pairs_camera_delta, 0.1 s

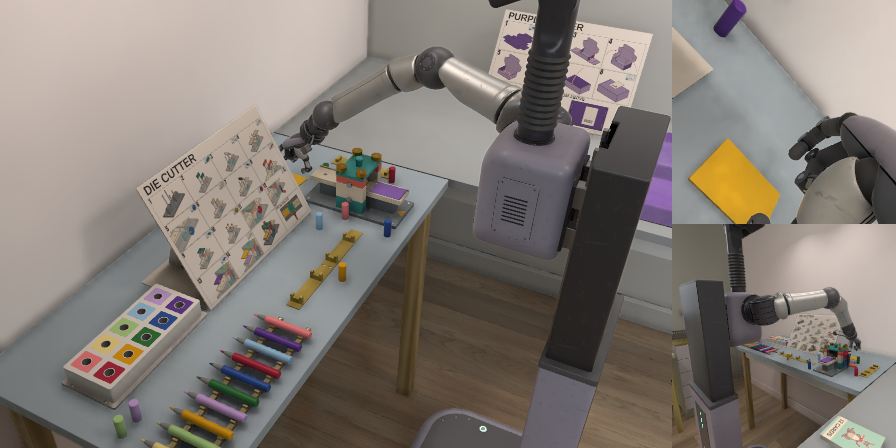R -109 -140 1832, 0 81 59, -83 -33 45, 33, tips 13 8 93, 12 71 93, 5 36 63, -8 34 55. Base. Camera 1007, 0 -81 -59

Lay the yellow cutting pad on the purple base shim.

position x=-5 y=+25 z=+15 rotation rx=+0.1 ry=-0.1 rz=+0.2 grip=+1 thumb thumb_x=+0 thumb_y=+1 thumb_z=+0 index index_x=+0 index_y=+0 index_z=+0 middle middle_x=+0 middle_y=+0 middle_z=+0 ring ring_x=+0 ring_y=+0 ring_z=+0 | base forward=+0 left=+0 turn_left=+0.0
